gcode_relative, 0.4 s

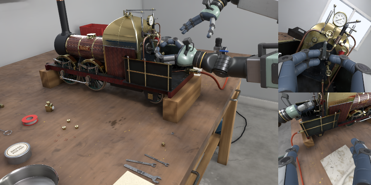R 644 -267 232, 30 75 -59, 93 -36 2, 126, tips 0 -75 146, 12 74 147, -12 74 147. L 695 5 225, 99 2 16, -5 -90 43, 19, tips 0 19 129, 12 -18 130, -12 -18 130. Camera 297 777 463, 48 -76 -44, -86 -52 -4

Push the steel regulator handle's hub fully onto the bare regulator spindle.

T2 G91 G1 X-39.7 Y-0.9 Z13.5 A-1.4 B-5.2 C6.7 S19.8
